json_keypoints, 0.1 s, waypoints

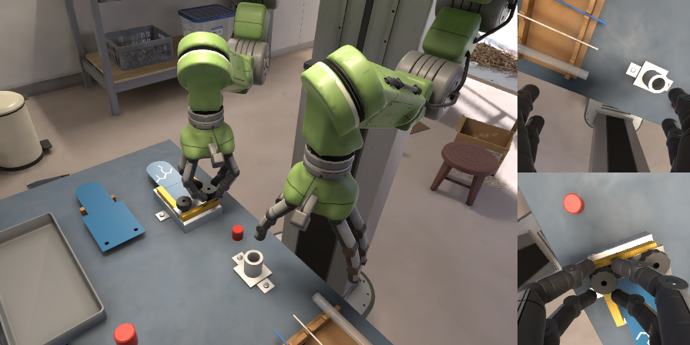R 337 -52 887, 0 0 -100, 88 -47 0, 16, tips 18 -16 146, 18 16 147, -18 15 146, -18 -16 147. L 360 198 943, 0 0 -100, 23 -97 0, 126, tips 18 74 147, 18 -74 147, -18 -74 147, -18 74 147. Base. Camera 705 375 1377, -60 -50 -62, -67 74 5
{"right": {"points": [336.7, -52.5, 1007.0, 321.2, -43.6, 887.0, 352.8, -60.3, 887.0], "thumb": [18.4, -16.0, 146.2], "index": [18.4, 15.8, 146.7], "middle": [-18.4, 15.4, 146.5], "ring": [-18.4, -15.8, 146.6]}, "left": {"points": [360.0, 198.5, 1063.0, 376.6, 127.3, 943.0, 343.1, 269.5, 942.9], "thumb": [18.4, 74.0, 146.6], "index": [18.4, -74.1, 146.5], "middle": [-18.4, -74.1, 146.5], "ring": [-18.4, 74.1, 146.5]}, "base": [0.0, 0.0, 0.000]}

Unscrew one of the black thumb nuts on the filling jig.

{"right": {"points": [337.3, -52.8, 1006.2, 321.9, -43.4, 886.2, 352.9, -61.5, 886.2], "index": [18.4, 15.9, 146.5], "middle": [-18.4, 15.7, 146.5], "ring": [-18.4, -16.2, 146.5]}, "left": {"points": [360.0, 198.1, 1063.0, 376.6, 126.9, 943.1, 343.1, 269.1, 942.9]}, "base": [0.1, 0.1, 0.000]}
